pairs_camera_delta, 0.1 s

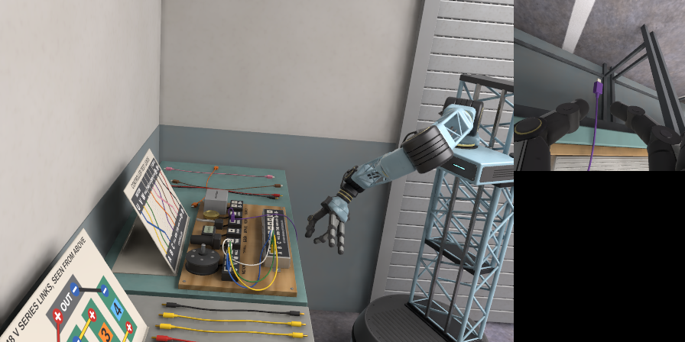R 218 247 1889, -62 78 -8, 51 32 -80, 28, tips 0 -26 175, 30 124 157, 0 25 178, -30 122 159. Base. Camera 1612, 8 -94 -32

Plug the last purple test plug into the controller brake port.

position x=-14 y=+10 z=+0 rotation rx=-1.1 ry=-5.9 rz=-1.0 grip=+3 thumb thumb_x=+0 thumb_y=-2 thumb_z=+0 index index_x=+0 index_y=+0 index_z=+0 middle middle_x=+0 middle_y=+0 middle_z=+0 ring ring_x=+0 ring_y=+3 ring_z=-3 | base forward=+0 left=+0 turn_left=+0.0
